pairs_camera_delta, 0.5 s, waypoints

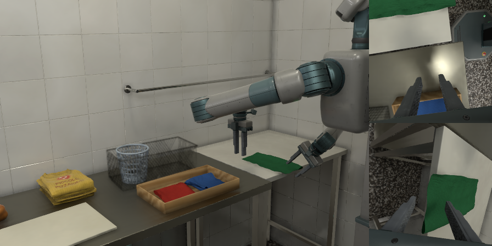R 569 238 1889, -38 59 71, -45 -79 42, 70. L 278 146 1806, 4 98 21, 58 15 -80, 40. Base. Camera 710, -2 -97 -24

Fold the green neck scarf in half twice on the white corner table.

R: position x=-19 y=+13 z=+32 rotation rx=+2.0 ry=-0.4 rz=+1.5 grip=+2 | L: position x=+0 y=+0 z=+0 | base forward=+0 left=+0 turn_left=+0.0
